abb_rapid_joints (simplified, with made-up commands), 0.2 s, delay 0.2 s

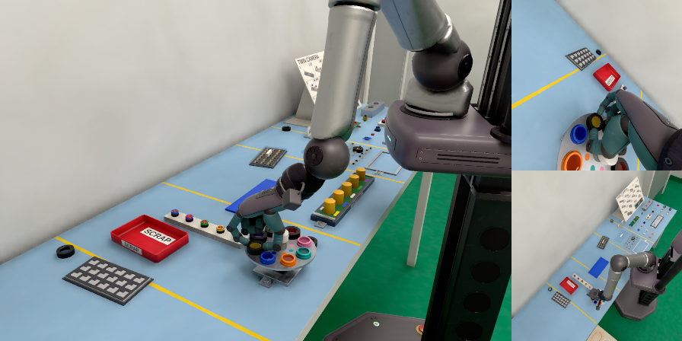R joints -47 51 8 111 84 -40 -30, 407 303 58, 4 -1 -100, 99 -17 4, 17, tips 17 24 108, 17 68 109, 6 45 63, -10 43 56, -22 42 51. Torso joints 756. Base. Camera 278 955 517, 18 -90 -41, -98 -19 0
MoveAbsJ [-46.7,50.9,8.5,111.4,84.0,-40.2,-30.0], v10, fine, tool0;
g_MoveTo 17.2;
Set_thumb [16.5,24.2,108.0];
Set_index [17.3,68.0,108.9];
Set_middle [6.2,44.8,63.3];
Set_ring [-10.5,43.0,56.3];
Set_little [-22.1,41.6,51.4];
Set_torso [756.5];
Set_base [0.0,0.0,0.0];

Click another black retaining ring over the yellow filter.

MoveAbsJ [-46.6,50.6,8.5,111.4,84.2,-40.2,-30.4], v20, fine, tool0;
g_MoveTo 18.6;
Set_thumb [16.6,22.3,108.2];
Set_index [17.0,69.9,109.0];
Set_middle [6.2,44.7,63.9];
Set_ring [-10.7,43.2,56.0];
Set_little [-21.8,41.6,51.3];
Set_base [-0.2,0.0,0.0];
